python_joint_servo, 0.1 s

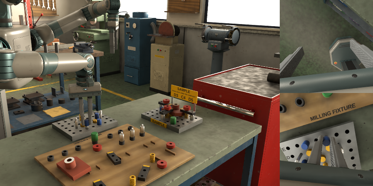R joints 100 59 -104 120 -89 82 -50, 512 -314 56, 0 0 -100, -94 -35 0, 19. L joints 119 46 -97 104 -68 98 -121, 556 259 273, 0 0 -100, 0 -100 0, 128. Torso joints 668. Base. Camera 784 -1407 540, -4 95 -31, 100 5 1
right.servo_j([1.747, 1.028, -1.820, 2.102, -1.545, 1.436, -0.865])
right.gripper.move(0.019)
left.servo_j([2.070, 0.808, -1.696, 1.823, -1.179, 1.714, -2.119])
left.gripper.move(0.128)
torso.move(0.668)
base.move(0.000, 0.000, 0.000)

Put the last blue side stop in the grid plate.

right.servo_j([1.737, 1.028, -1.823, 2.102, -1.556, 1.428, -0.864])
right.gripper.move(0.010)
